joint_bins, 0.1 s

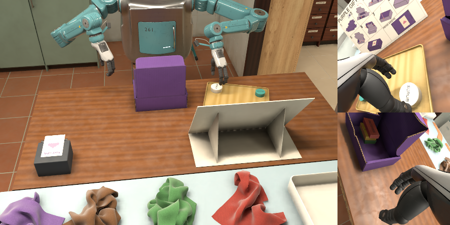R joints 69 50 -38 115 74 -102 17, 470 -243 986, -22 -14 -97, 80 54 -26, 50, tips 15 14 124, 22 79 125, 4 79 125. L joints 78 63 -71 132 45 -91 83, 476 275 919, 0 0 -100, -95 -33 0, 72, tips 15 -3 124, 22 -90 125, 4 -90 125. Torso joints 247. Base. Camera 1879 -30 1866, -77 4 -63, 5 100 0

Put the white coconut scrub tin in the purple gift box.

128 128 128 128 128 128 128 134 128 128 128 128 128 128 128 128 128 124 128 126 128 123 131 130 191 128 128 128 128 128 128 128 128 128 128 128 128 128
